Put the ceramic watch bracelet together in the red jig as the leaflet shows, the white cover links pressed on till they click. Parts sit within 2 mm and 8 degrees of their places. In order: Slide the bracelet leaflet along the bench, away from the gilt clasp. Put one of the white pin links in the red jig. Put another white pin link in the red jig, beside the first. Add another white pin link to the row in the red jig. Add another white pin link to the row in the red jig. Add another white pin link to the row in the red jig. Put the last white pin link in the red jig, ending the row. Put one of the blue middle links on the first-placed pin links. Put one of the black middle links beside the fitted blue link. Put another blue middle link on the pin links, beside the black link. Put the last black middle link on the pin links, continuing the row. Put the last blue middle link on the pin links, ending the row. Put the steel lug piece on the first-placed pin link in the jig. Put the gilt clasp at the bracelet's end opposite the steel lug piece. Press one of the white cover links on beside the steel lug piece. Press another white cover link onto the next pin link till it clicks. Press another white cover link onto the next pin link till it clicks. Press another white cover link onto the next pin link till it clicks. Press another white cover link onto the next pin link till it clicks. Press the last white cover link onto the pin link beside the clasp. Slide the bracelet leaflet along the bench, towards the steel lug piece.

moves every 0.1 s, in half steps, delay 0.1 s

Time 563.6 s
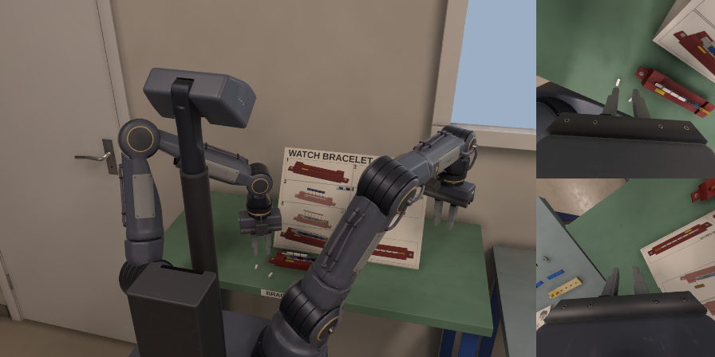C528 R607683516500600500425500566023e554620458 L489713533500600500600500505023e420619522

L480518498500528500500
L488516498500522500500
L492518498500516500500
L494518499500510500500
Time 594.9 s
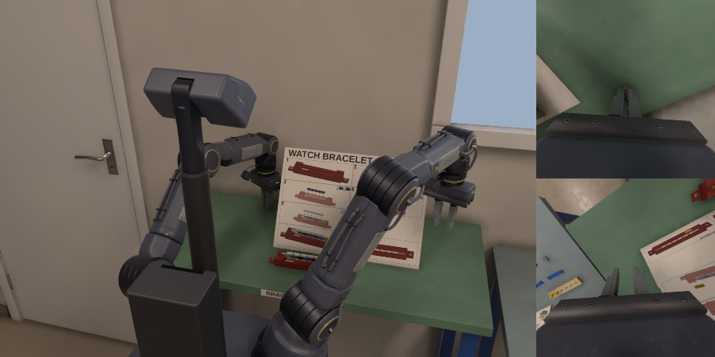C528 R607683516500600500425500566023e553620458 L494725615500600500437500578005e450648552

L496468495500504500500
L492450482500510500500
L489444464500516500500
L480448438500520500500e471438454
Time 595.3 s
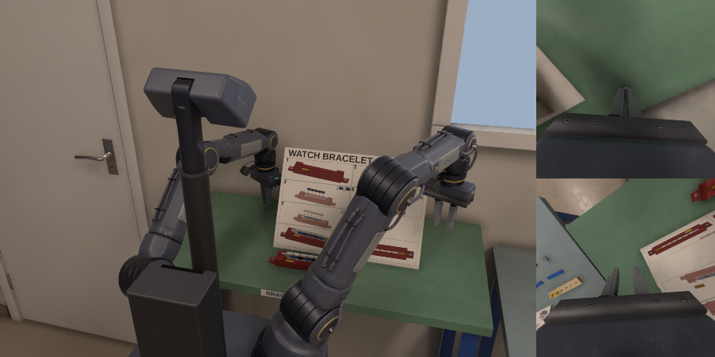C528 R607683517500600500425500566023e553620458 L493717613500600500441500581005e447642549

L471464417500522500500
L467478405500524500500
L468490403500526500500
L471496401497526501500
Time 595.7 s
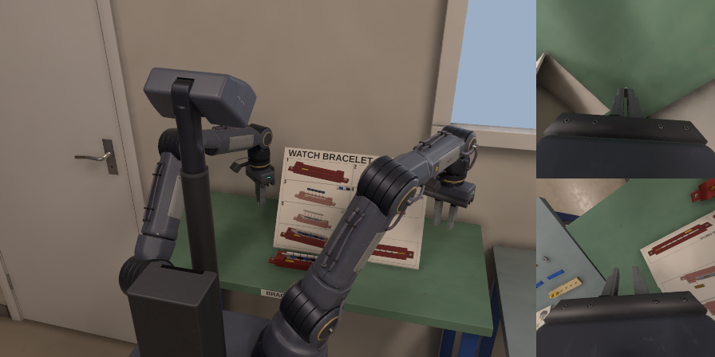C528 R607683516500600500425500566023e554620458 L488711595500600501456499590005e437628536

L477498399497524501500
L492500401500524500500
L508500401500524500500
L528498406499524502500
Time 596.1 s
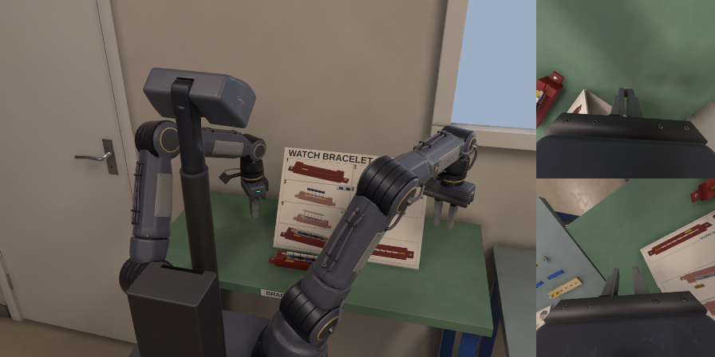C528 R607683516500600500425500566023e554620458 L485711574500600501473499596005e429621526

L546498411499526502500
L563498421498526499500
L574500431498524499500
L580500437500524500500
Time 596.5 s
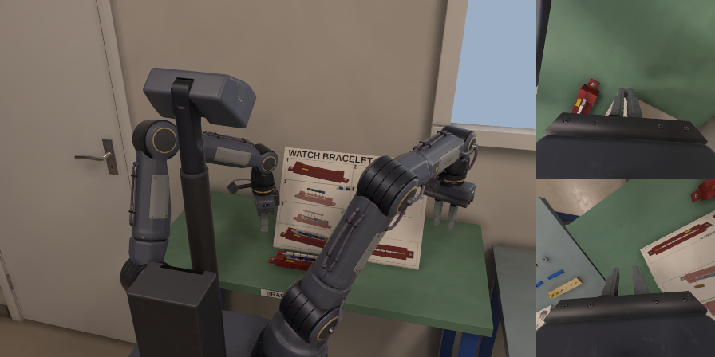C528 R607683516500600500425500566023e554620458 L496710556500600500492500600005e434620523

L580498440500524500500
L579498442499524497500
L581500443499524497500
L577500445500524500500
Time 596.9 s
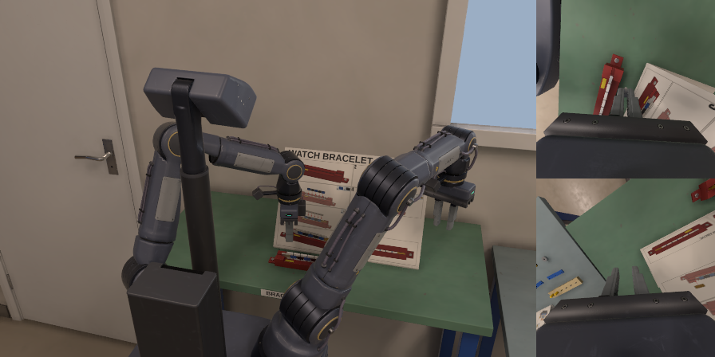C528 R607683516500600500425500566023e554620458 L514710543500600500510500599005e447623522

L573500445500522500500
L562502452501518498500
L552504461501516498500
L535506474498510499500
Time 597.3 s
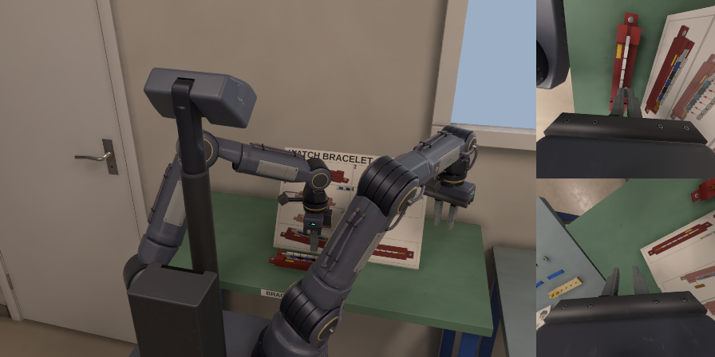C528 R607683516500600500425500566023e554620458 L530711533499600500526500597005e458627520

L522510482498506499500
L508510491
L500508496
hold
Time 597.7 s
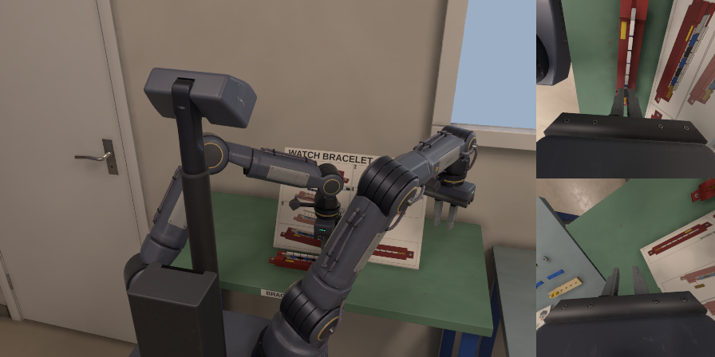C528 R607683516500600500425500566023e554620458 L534713529500600500529500596005e461628520

hold
hold
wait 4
L498502499
L498504499
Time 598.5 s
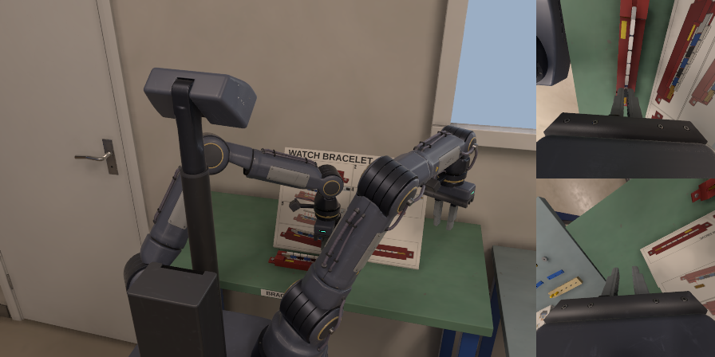C528 R607683516500600500425500566023e554620458 L534714530500600500529500596005e461628520

L496506500
L496506500
L498506499
L498506499
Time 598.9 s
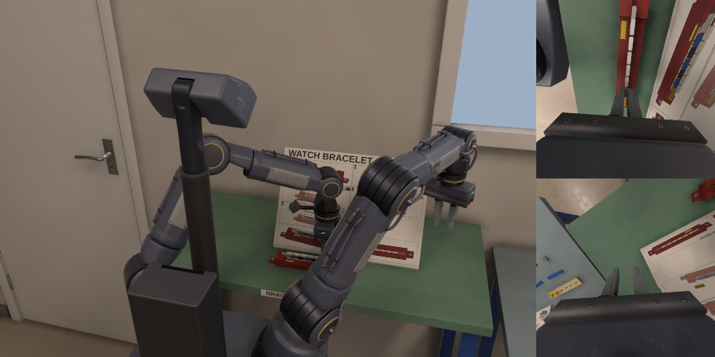C528 R607683516500600500425500566023e554620458 L534715530500600500529500596005e461629520

L498504499
hold
hold
L498504499
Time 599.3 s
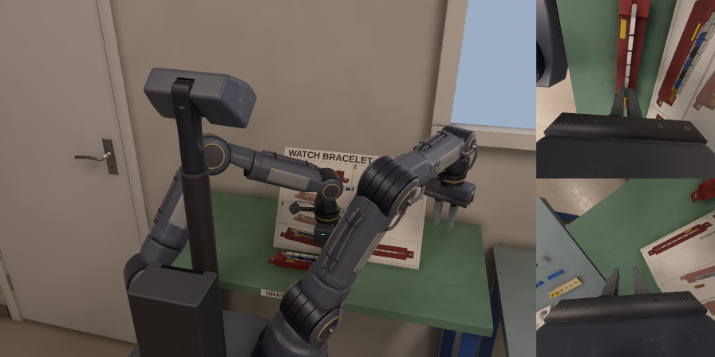C528 R607683516500600500425500566023e554620458 L534716530500600500529500596005e462629520

L497508498
L497510498
L497514498
L497516498
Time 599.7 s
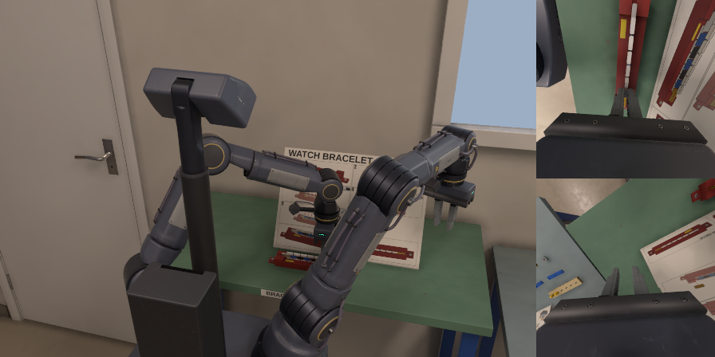C528 R607683516500600500425500566023e554620458 L534716530500600500529500596005e462629520

hold
L497516498
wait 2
L497510498
L496504500
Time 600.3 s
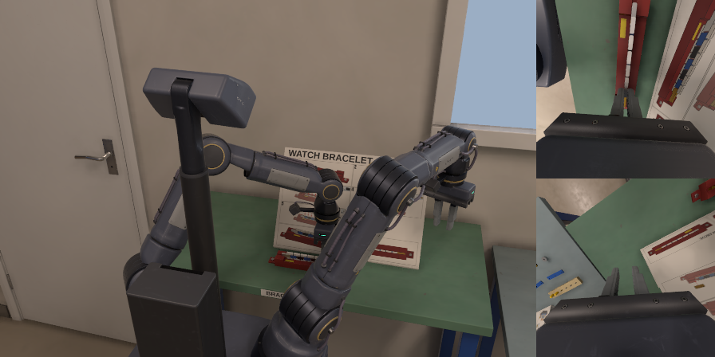C528 R607683516500600500425500566023e554620459 L534716530500600500529500596005e462629520

L497500498
L497498498500500500518
hold
hold
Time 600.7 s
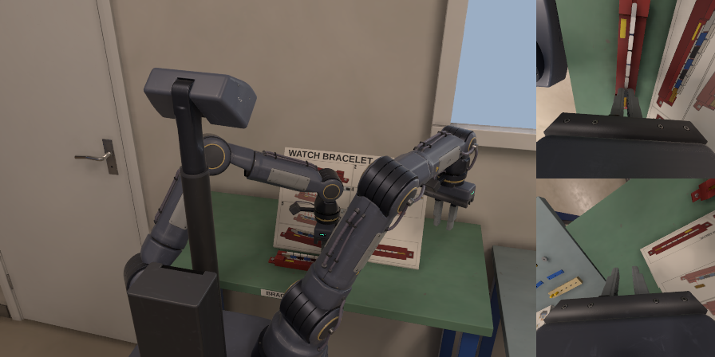C528 R607683516500600500425500566023e554620458 L534716530500600500529500596012e462629520

hold
hold
hold
L498482499500500500515
L498466499
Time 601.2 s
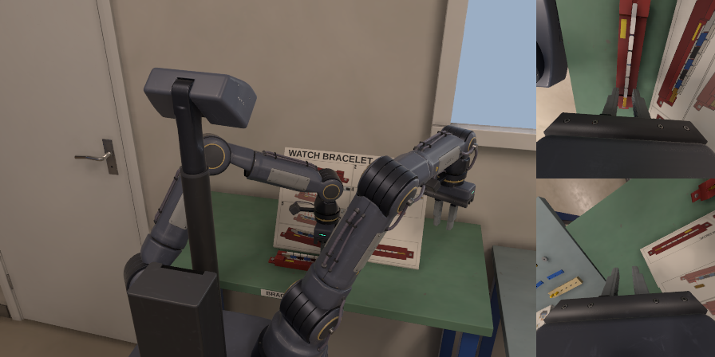C528 R607683516500600500425500566023e554620458 L534716530499600500529500596030e461629520

L497466498500490496500
L496474500497480494500
L494476503493472492500
L492476507493468492500
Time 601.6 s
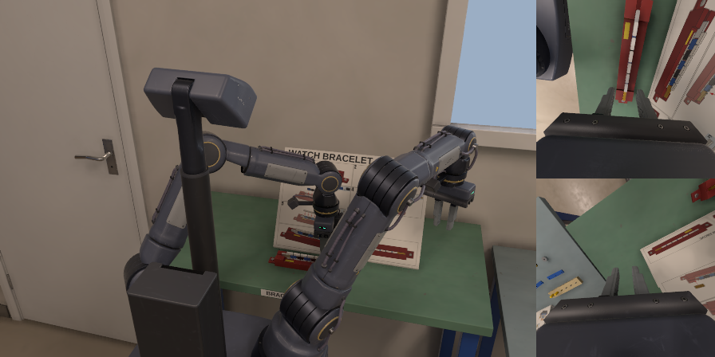C528 R607683516500600500425500566023e554620458 L534709530503600498520501598038e458626520

L489478507493468492500
L489480507492468491500
L487482511492468491500
L484484512492468491500
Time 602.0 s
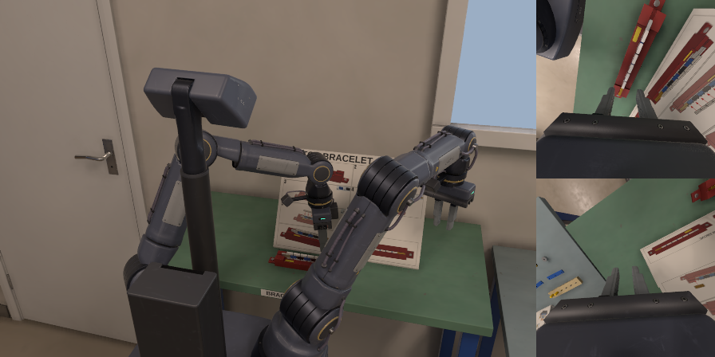C528 R607683516500600500425500566023e554620458 L532705532511599494496506600038e452624520

L483484513489466491500
L484486512489468491500
L483486513489468491500
L483486513488468493500
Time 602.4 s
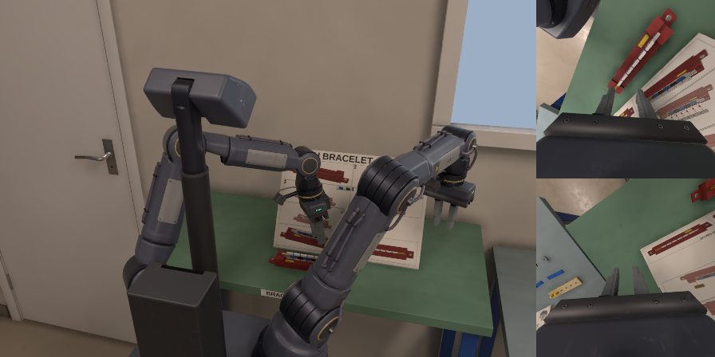C528 R607683516500600500425500566023e554620458 L529702535519598490473515595038e445621520

L483488513487468495500
L483490513487470495500e480492495
L482490515488470493500
L483488513486470492500
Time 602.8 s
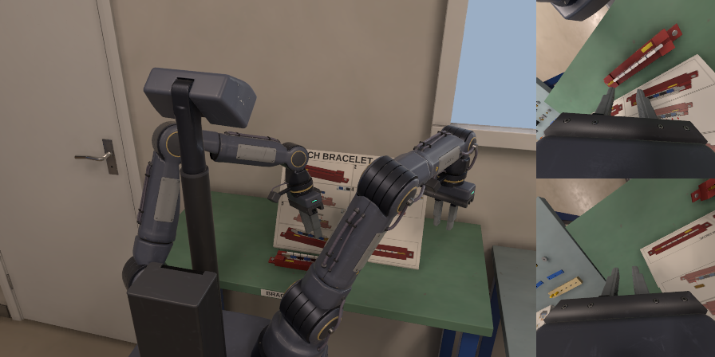C528 R607683516500600500425500566023e554620458 L526700538526596486452525584038e440620519

L480490514484468496500
L480490514484470496500
L482492515484470496500
L483490513482470495500
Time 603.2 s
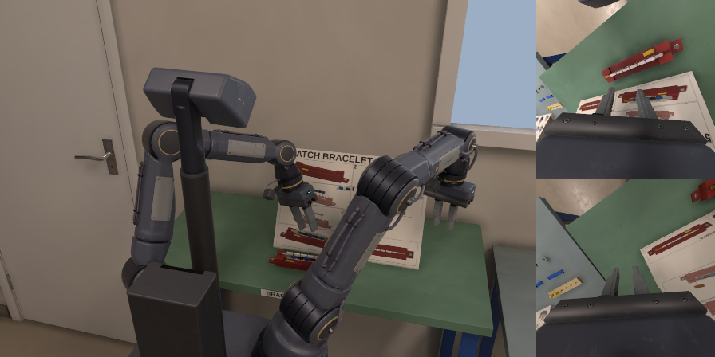C528 R607683516500600500425500566023e554620458 L523698541534592482436536567038e435619520

L481492512482470495500
L480492514481472496500
L482492515481472496500
L482492515481472496500
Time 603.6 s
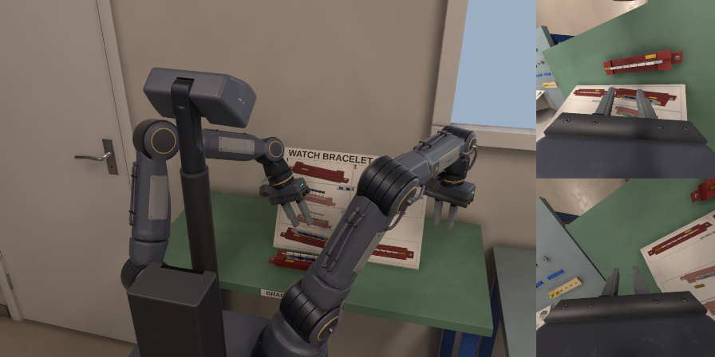C528 R607683516500600500425500566023e554620458 L519696545541589478424546546038e430618521

L480490514480470498500
L480490514480472498500
L482492515479472497500
L482492515479472497500
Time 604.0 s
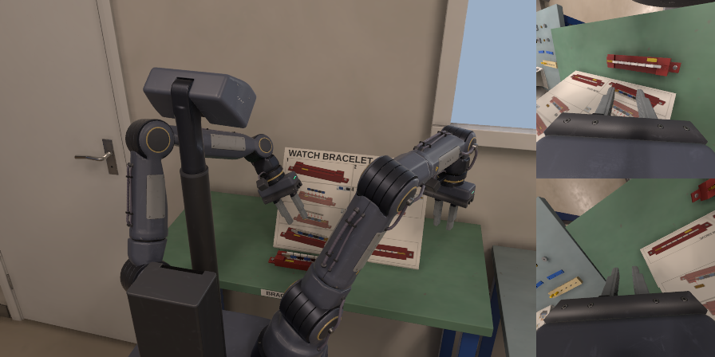C528 R607683516500600500425500566023e554620458 L516695548548584475418553521038e426618521

L480490514478474499500
L480490514478474499500
L482492515478474499500
L480492514478476499500
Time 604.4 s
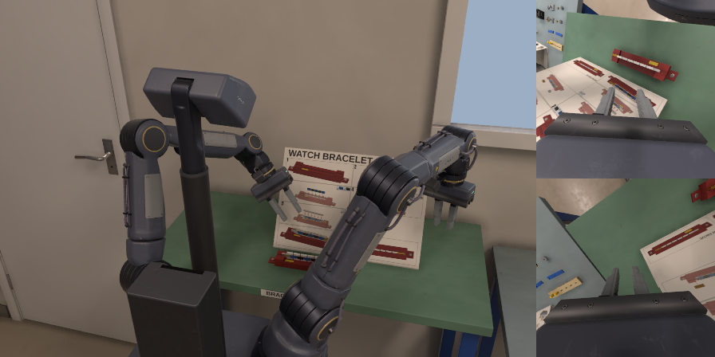C528 R607683516500600500425500566023e554620458 L512693552554579472417555495038e423619522

L480490514476476498500
L482490515475476500500
L482492515475476500500
L482490515475476500500
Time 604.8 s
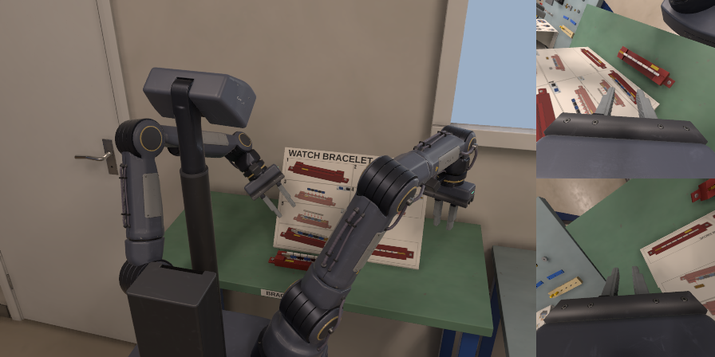C528 R607683516500600500425500566023e554620458 L509691555560573468420553470038e421619523

L480490514475476500500
L480490514474478501500
L482492515474478501500
L485492514472480500500
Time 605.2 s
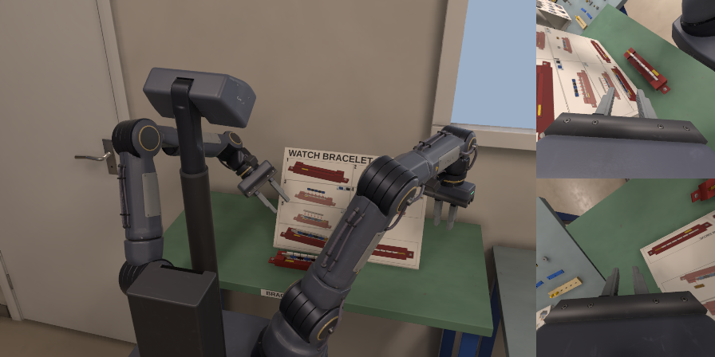C528 R607683516500600500425500566023e554620458 L505689559566567466427544447038e419619524

L482492515472480500500
L482490515472480500500
L483490518471480502500
L483490518471480502500
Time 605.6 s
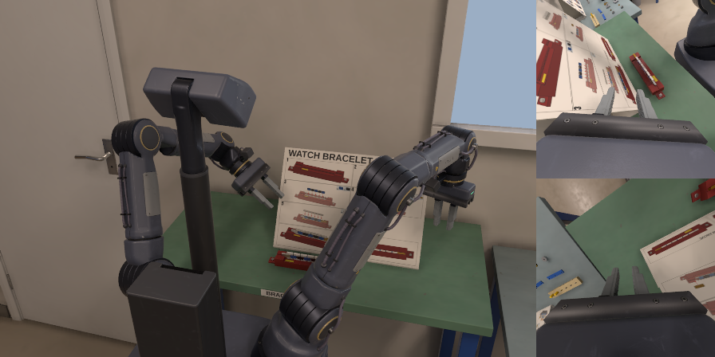C528 R607683516500600500425500566023e554620458 L502688562571560463437530429038e418621526

L484490516471482502500
L486490517471482502500
L486492520471482502500
L487492518469484501500
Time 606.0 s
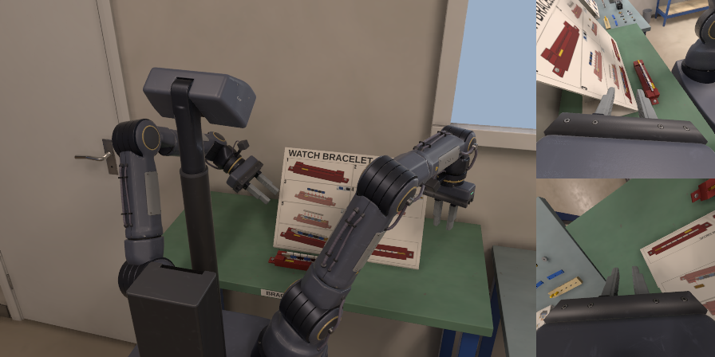C528 R607683516500600500425500566023e554620458 L499686567575553461448512416038e418622529

L486490520468484503500
L490490522468484503500
L493492521468486503500
L496492523468486503500
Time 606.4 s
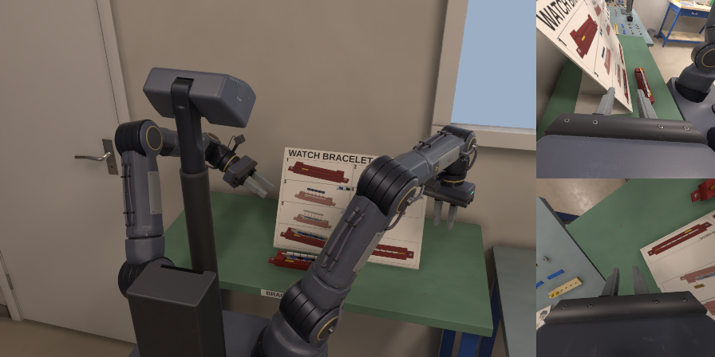C528 R607683516500600500425500566023e554620458 L496684571579545459458491410038e419624533

L503494523468486503500
L507494520468486503500
L511494518470488504500
L513496517470490504500
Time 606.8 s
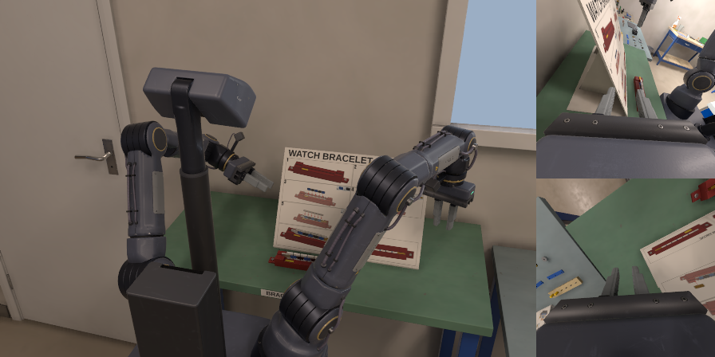C528 R607683516500600500425500566023e554620458 L497683576583536457468468411038e421627537

L513498514476492502500
L509496512478492502500
L507496511486494501500
L509498512493498501500
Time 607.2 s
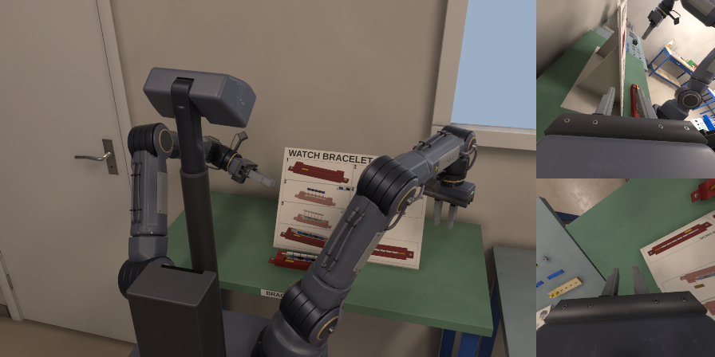C528 R607683516500600500425500566023e554620458 L500682580585530456474452416038e423630541

L508500509
L505498507
hold
L498498499
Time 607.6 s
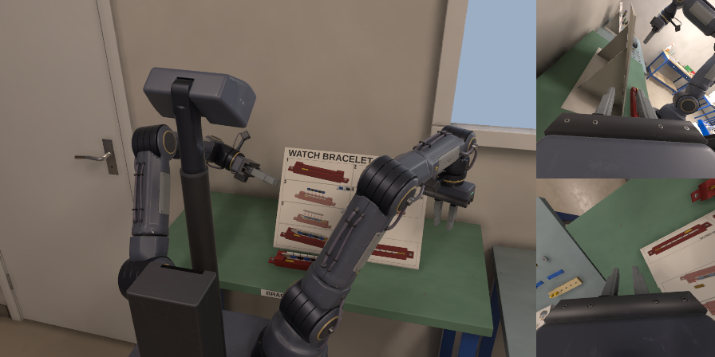C528 R607683516500600500425500566023e554620458 L502682582585530456474450417038e424631543

hold
hold
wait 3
L506502494e511498497
L514504487500498500500
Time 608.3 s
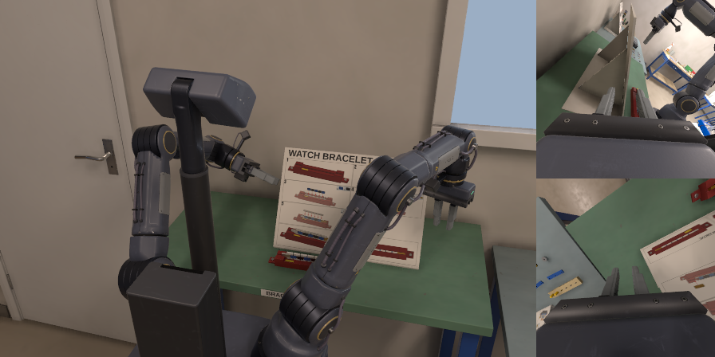C528 R607683516500600500425500566023e554620458 L502683582585530456474450417038e425631542

L530508480
L538512478
L538514478
L531510481
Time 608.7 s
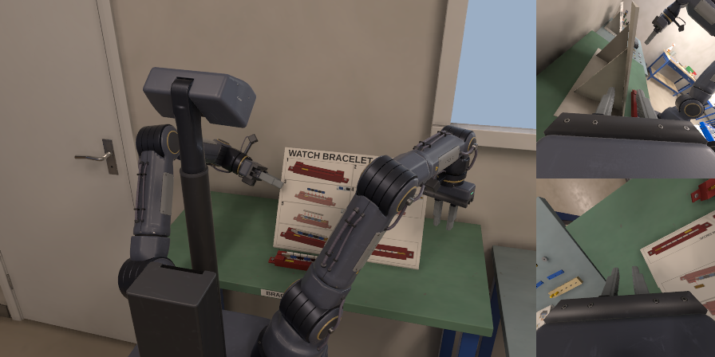C528 R607683516500600500425500566023e554620458 L510685578585530456475450417038e428631542

L520506486
L509502492
hold
hold
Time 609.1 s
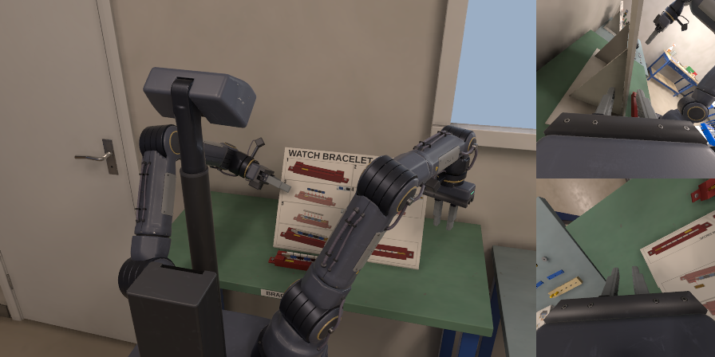C528 R607683516500600500425500566023e554620458 L513686576585530456475450417038e429631542

L498500499500500500462
hold
L498498499
hold
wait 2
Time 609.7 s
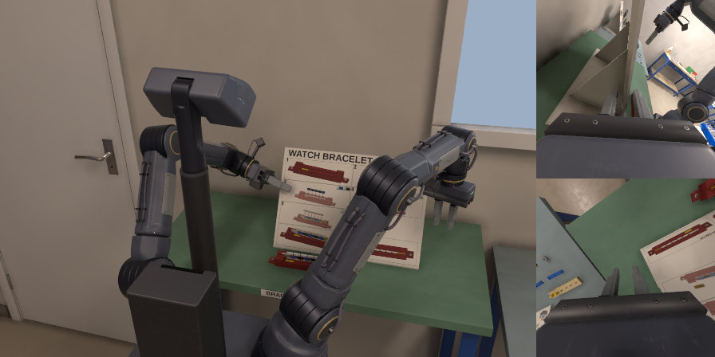C528 R607683516500600500425500566023e554620458 L513686576585530456475450417013e430631542

hold
hold
hold
hold
L487500502
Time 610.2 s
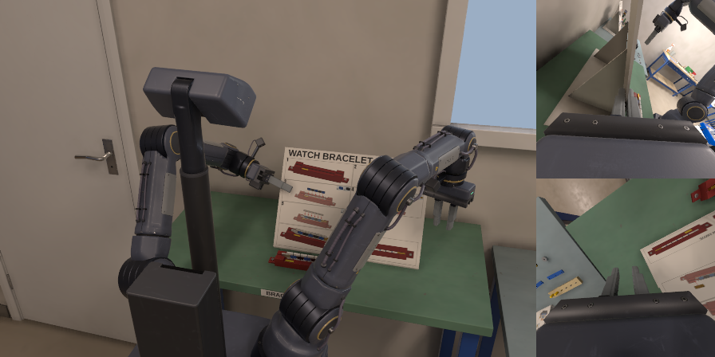C528 R607683516500600500425500566023e554620458 L513686576585529456474450417003e430631542

L476500505
L462500510
L451500513
L441500515
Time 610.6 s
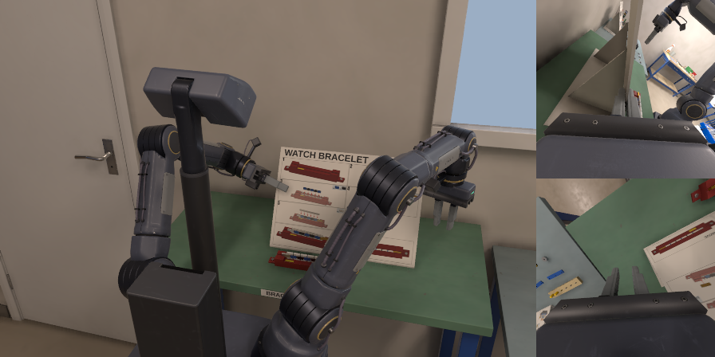C528 R607683516500600500425500566023e554620458 L508686578585529456475450417003e426631542

L432500519
L424500521
L421500522
L418500522
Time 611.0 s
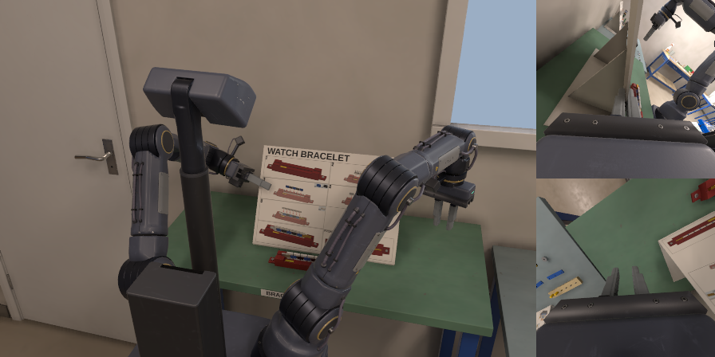C528 R607683516500600500425500566023e554620458 L491686582585529456475450417003e420631543

L417500524
L420500523
L420500523
L425500522
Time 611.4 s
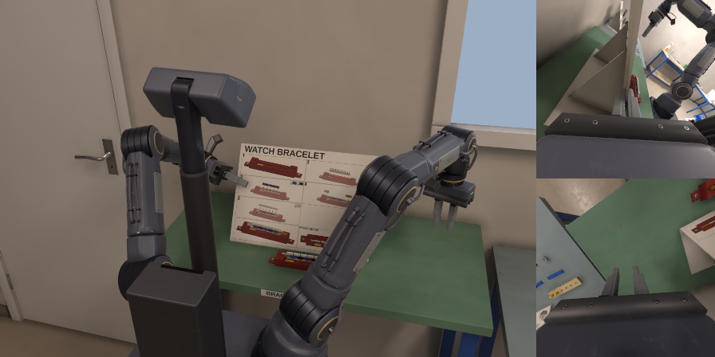C528 R607683516500600500425500566023e554620458 L476686587585529456474450417003e414633544

L426500520e485512510
L437500517
L445500515
L459500511
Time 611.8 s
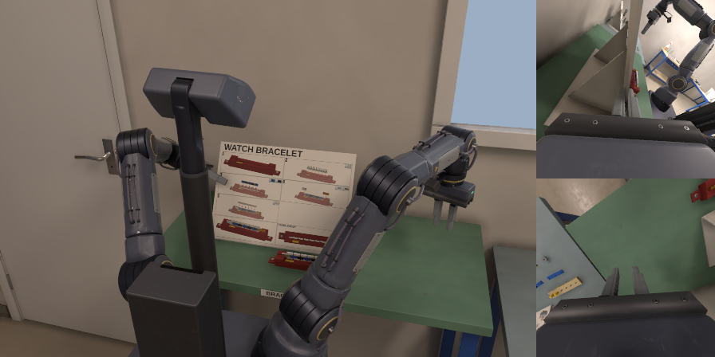C528 R607683516500600500425500566023e554620458 L461686591585529456474450417003e411635547

L467500509
L479500504
L487500502
hold
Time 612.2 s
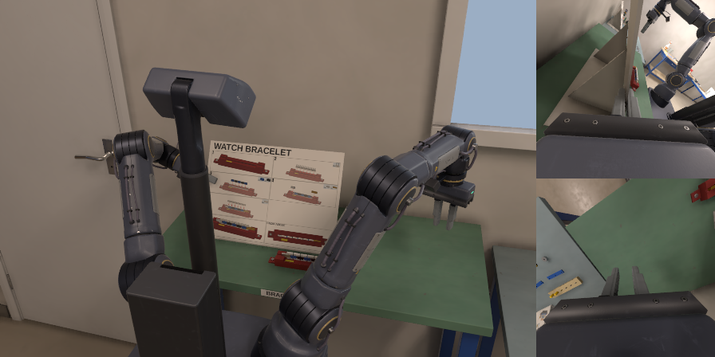C528 R607683516500600500425500566023e554620458 L455686593585529456475450417003e409637547

hold
hold
L498500499500500500536
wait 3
L499498497
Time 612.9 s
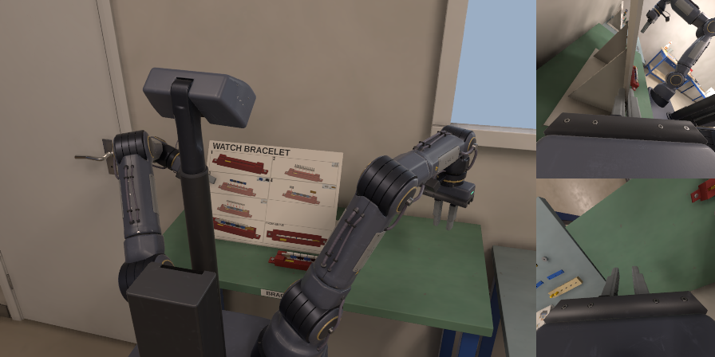C528 R607683516500600500425500566023e554620458 L455686593585529456475450417015e409637548

hold
hold
hold
hold
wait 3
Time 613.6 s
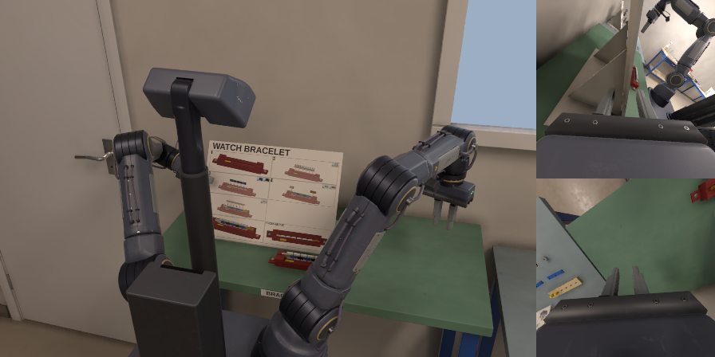C528 R607683516500600500425500566023e554620458 L455686593585529456475450417039e409637547

L501498498
hold
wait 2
L486496504
L473490510e476510505
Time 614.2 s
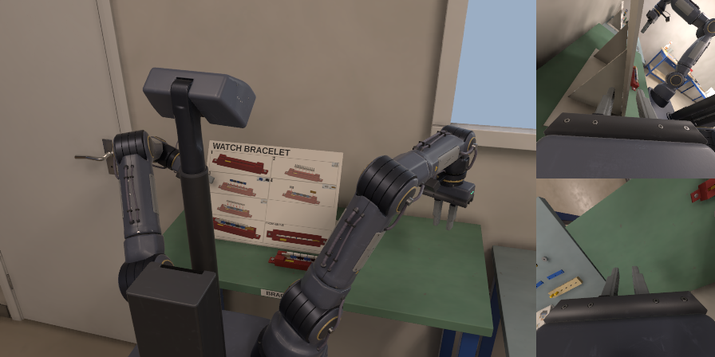C528 R607683516500600500425500566023e554620458 L454686594585529456475450417039e409637548

L461486517e461518508
L453482522e458522509
L453484522e464526511
L460486518e469524510
